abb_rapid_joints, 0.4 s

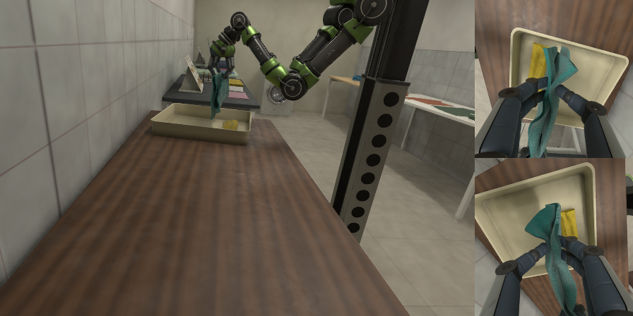R joints -18 30 107 -16 -99 -162, 613 -86 1092, 0 1 -100, -99 14 1, 6, tips 0 -16 145, 12 8 147, -12 8 146. L joints -17 30 106 -16 -98 -163, 619 87 1093, 0 1 -100, 99 14 0, 6, tips 0 10 145, 12 -14 147, -12 -14 146. Torso joints 661. Base. Camera 475 1383 1249, 2 -93 -37, -99 -6 10
T_ROB_R: MoveAbsJ [-17.6,29.7,106.7,-16.2,-99.0,-162.0], vmax, fine, tool0;
T_ROB_R: g_MoveTo 6.5;
T_ROB_R: Set_thumb [0.0,-15.9,145.5];
T_ROB_R: Set_index [11.5,7.6,146.7];
T_ROB_R: Set_middle [-11.5,7.8,146.2];
T_ROB_L: MoveAbsJ [-17.1,30.1,105.9,-16.2,-98.3,-162.8], vmax, fine, tool0;
T_ROB_L: g_MoveTo 6.1;
T_ROB_L: Set_thumb [0.0,9.5,145.4];
T_ROB_L: Set_index [11.5,-13.5,146.9];
T_ROB_L: Set_middle [-11.5,-13.9,146.2];
Set_torso [661.0];
Set_base [0.0,0.0,0.0];

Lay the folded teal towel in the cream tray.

T_ROB_R: MoveAbsJ [-17.7,29.7,106.7,-16.4,-99.1,-161.9], vmax, fine, tool0;
T_ROB_R: g_MoveTo 0.0;
T_ROB_R: Set_thumb [0.0,-6.3,141.9];
T_ROB_R: Set_index [11.5,0.1,143.6];
T_ROB_R: Set_middle [-11.5,1.0,143.3];
T_ROB_L: MoveAbsJ [-16.9,30.1,106.0,-16.0,-98.3,-162.9], vmax, fine, tool0;
T_ROB_L: g_MoveTo 0.0;
T_ROB_L: Set_thumb [0.0,-0.4,141.2];
T_ROB_L: Set_index [11.5,-4.9,144.1];
T_ROB_L: Set_middle [-11.5,-6.5,144.4];
Set_base [4.7,-19.2,0.0];
